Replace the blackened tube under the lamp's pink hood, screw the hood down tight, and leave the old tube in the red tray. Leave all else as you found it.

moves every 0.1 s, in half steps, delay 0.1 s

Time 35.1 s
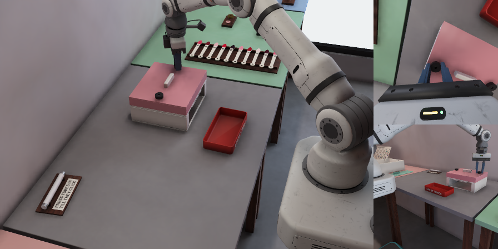C539 R486720603500600500528500404025e537624535

R502498501498376499500
R502496501500376500500
R502496501500376500500
R500496500500404500500
R500498500500448500500
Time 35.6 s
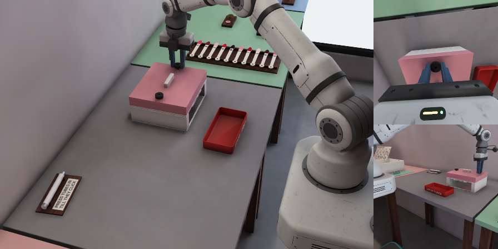C539 R486719603500600500597500478025e537624535

hold
R500500500
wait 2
R500496500
R500490500
R500484500
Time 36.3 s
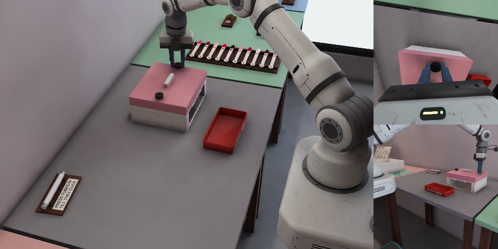C539 R486719603500600500600500490025e537624535

R504480498500504500500
R521476490500518500500
R545474479500540500500
R573480464500572500500
R593494455500600500500
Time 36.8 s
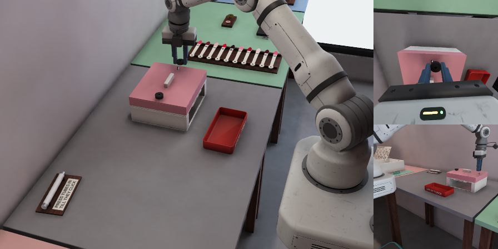C539 R490714602500600500597500477025e540618533

R597512453500614500500
R591522454498618499500
R584532459498620499500
R579540463498622499500
R573554464500622500500
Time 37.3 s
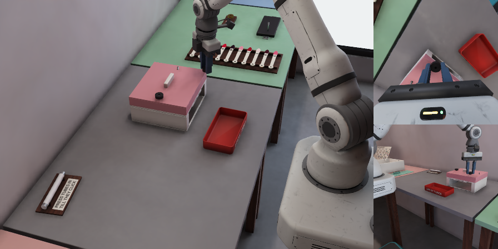C539 R512717591500600500537500407025e552603527

R567566467501622498500
R557582470499618497500
R546594477498610499500
R529588485500584500500
R514570493500556500500
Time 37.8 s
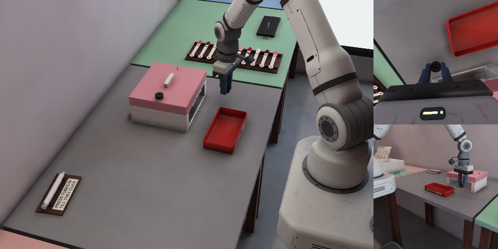C539 R528735583500600500439500420025e556605531

R504542498500528500500
R500524500
R500512500
R500510500502500501517
hold
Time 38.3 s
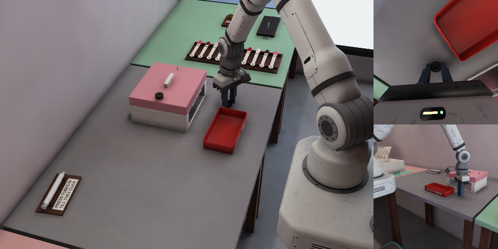C539 R530746582500600500421500439025e554611536

hold
hold
hold
hold
hold
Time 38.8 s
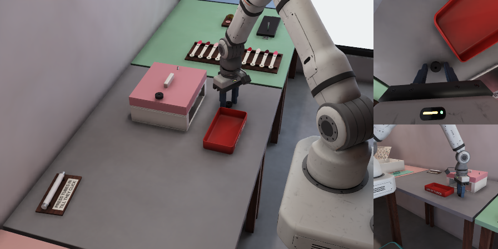C539 R530747583500600500421500439042e554611536

hold
R500494500
R500490500
R500482500
R500474500500502500500
R497456498500514500500
R491438496500528500500
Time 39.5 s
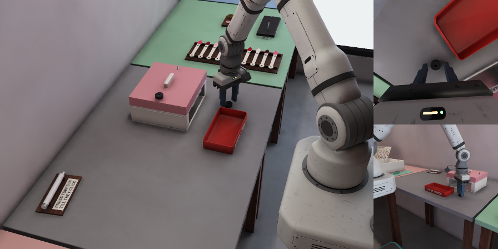C539 R530744583500600500421500439042e555609534

R473418490500552500500
R453406484498572499500
R432408476499590497500
R419420471501600498500
R409436468500606500500
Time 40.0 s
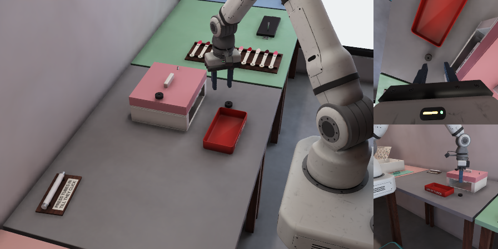C539 R522724579500600500401500484042e555599523

R404448464500610500500
R398458463500610500500
R392468461502610501500
R390480460502606501500
R390488460500598500500
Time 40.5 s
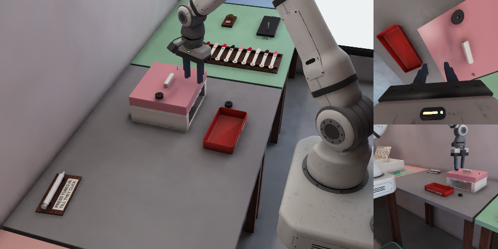C539 R497711570500600500429500571042e546596514

R396500462500584500500
R407510467499566502500
R437518476501544503500
R465520487502524501500
R487514494500510500500
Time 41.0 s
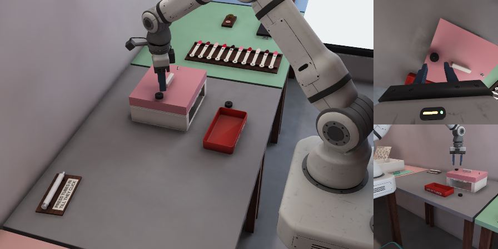C539 R473711560500600500487500599042e534603511

hold
hold
hold
hold
hold
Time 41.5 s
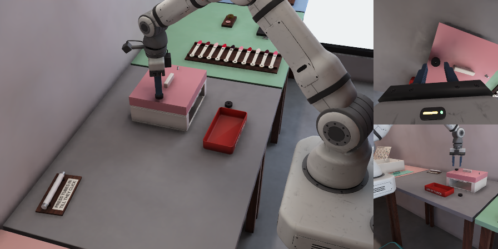C539 R471713560500600500492500600042e532604511

R500504500
R500510500500502500496
R500518500
R500524500
R500524500
R500522500
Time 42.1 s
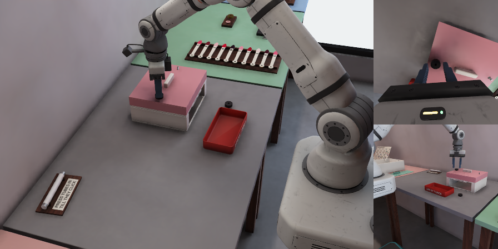C539 R471717560500600500493500600038e531606512

R500518500
R500514500
hold
hold
R503500499502498501462
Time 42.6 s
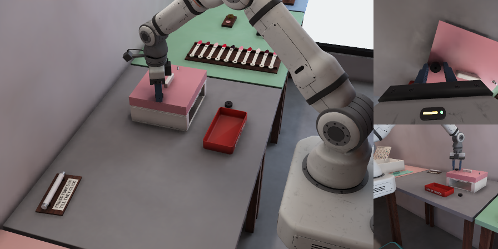C539 R471721560500600500493500600038e530608513

hold
R500500500500500500500
hold
hold
hold
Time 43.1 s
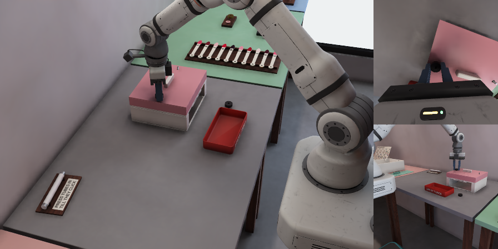C539 R471721560500600500492500600025e530607513

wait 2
R500500500500452500500
R500498500499402502500
R500498500499376502500
R500500500497374501500
R500498500498374499500
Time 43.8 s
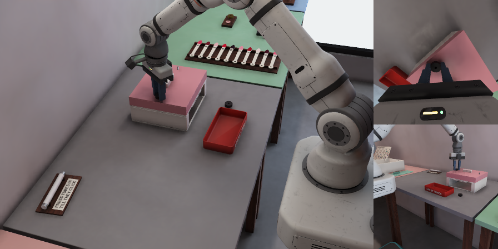C539 R471721560500600500434500575025e530607512

R500498500498374499500
R500498500498374499500
R500498500498374499500
R500498500498374499500
R501498498498374499500
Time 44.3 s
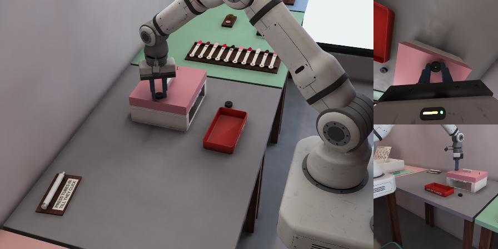C539 R471721560500600501403500475025e530607512

R501498498498374499500
R501498498498374499500
R503498499498374499500
R503498499498374499500
R502498501498374499500
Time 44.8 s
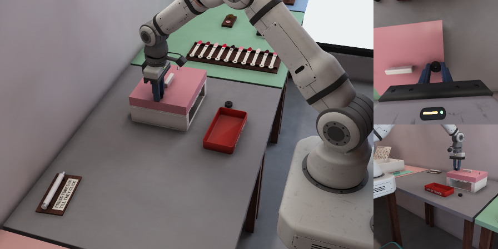C539 R471721560499600501478500402025e530607512

R502498501498374499500
R502498501498374499500
R502500501498374499500
R502498501498374499500
R502498501498374499500
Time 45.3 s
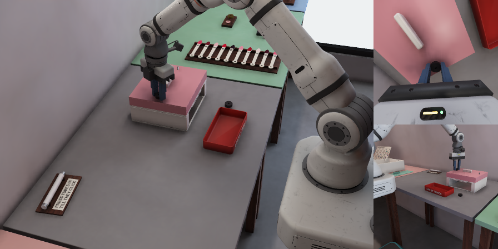C539 R471720560499600500577501436025e530607512

R502498501498374499500
R501498503500374500500
R501498503500372500500
R501500503500380500513
R501500503500422500500
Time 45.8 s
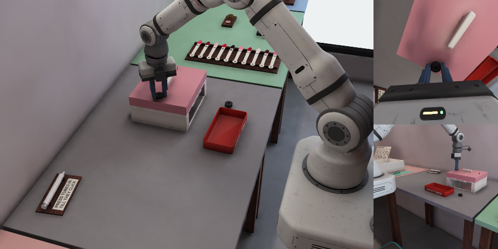C539 R471720559500600500592500540025e530607512

R499500502500468500500
R500500500
R501498498500508500500
R500498500500548500500
R500500500500592500500
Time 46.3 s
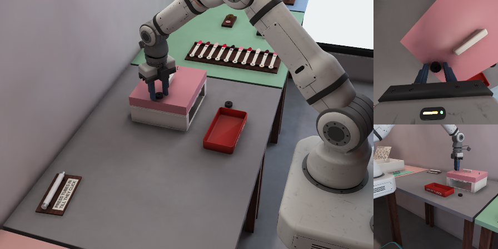C539 R471720560500600500582500557038e530607513

R500500500500616500500
R501500498501620498500
R500498500501620498500
R500500500500620500500
R502500501500622500500
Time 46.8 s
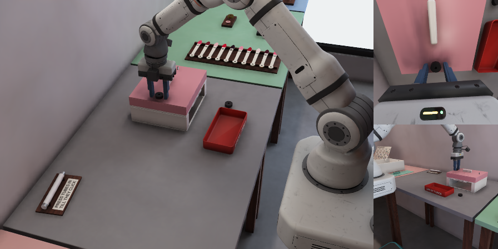C539 R471720560500600500592500462038e530607512

R502500501500622500500
R500498500501622498500
R500500500501620498500
R500500500500620500500
R500500500502620501500
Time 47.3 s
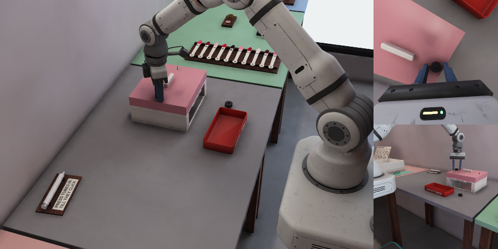C539 R471720560500600500512500401038e530607513

R500498500502622501500
R501498498500622500500
R501500498500622500500
R500500500500620500500
R500500500500620500500
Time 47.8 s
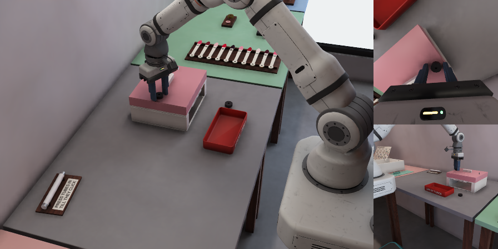C539 R471720560500600500419500441038e530607512

R500500500500620500500
R500500500500622500500
R500498500500622500500
R500498500500622500500
R500500500500620500500
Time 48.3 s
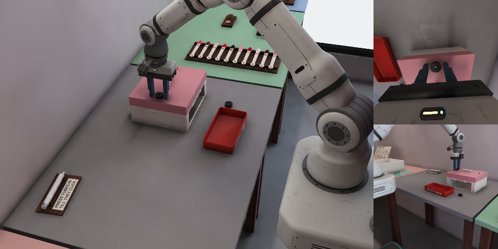C539 R471720560500600500409500541038e530607513

R500500500501620498500
R500500500501620498500
R500498500502622501500
R501500498502614501462
R501500498500574500500
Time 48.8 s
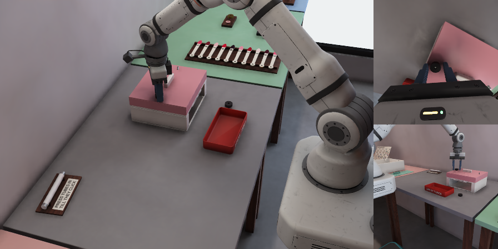C539 R471720560500600500491500600038e530607513

R500500500500530500500
hold
hold
hold
R500498500500492500500
R500498500500454500500
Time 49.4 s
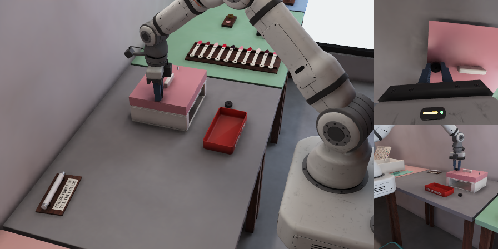C539 R471720560500600500514500599025e530607512

R500498500500410500500
R500498500500384500500
R502498501500380500500
R502498501498380499500
R502498501498378499500
